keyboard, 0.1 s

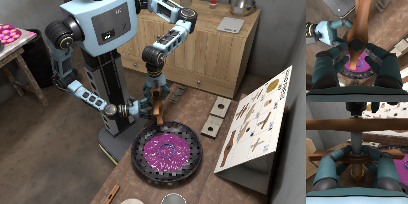R -52 858 783, 100 0 7, 7 0 -100, 16, tips 19 -16 129, 19 16 129, -19 20 130, -19 -20 130. L -44 758 763, -1 100 2, 99 0 13, 40, tips 19 28 131, 19 -28 131, -19 -28 131, -19 28 131. Base. Camera 1745, -6 72 69, 100 8 0

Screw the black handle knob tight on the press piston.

R> w1 e3 j1 x15 L> d3 r1 w3 q12
